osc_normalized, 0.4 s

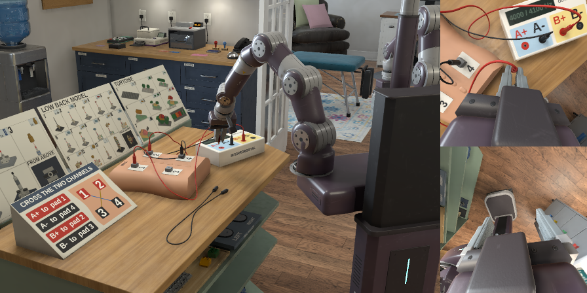R 345 -228 1053, 0 0 -100, 0 -100 0, 94. L 519 363 946, 48 0 -87, -3 -100 -1, 12. Base. Camera -1280 808 1600, 91 -23 -35, -24 -97 0

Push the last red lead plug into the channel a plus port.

[0.002, -0.002, -0.001, 0.000, 0.000, 0.000, -1.00, 0.288, -0.159, -0.077, -0.004, -0.148, -0.010, 1.00, 0.000, 0.000, 0.000]
